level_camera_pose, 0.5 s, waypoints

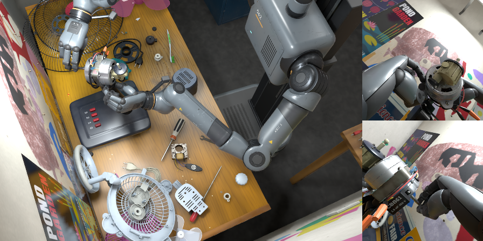R -297 984 584, -22 86 -46, -19 -50 -84, 2, tips 17 37 123, 24 56 125, 6 55 124, -14 43 56. L -203 1013 527, -86 -24 45, 33 41 85, 0, tips 17 -36 107, 24 -53 109, 6 -44 71, -13 -40 64. Base. Camera 1384, 3 93 38, 100 -4 0
R426746396478586454481450416002t500500500i500500500m500500500r500500500 L449753382414476545533541585000t500500500i500500500m500500500r500500500 B500500500

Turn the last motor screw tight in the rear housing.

R426746396478586454481450416000t503517494i499489495m500495497 L449753382418488556532571563000t503483491i499515489m500500495r500499495
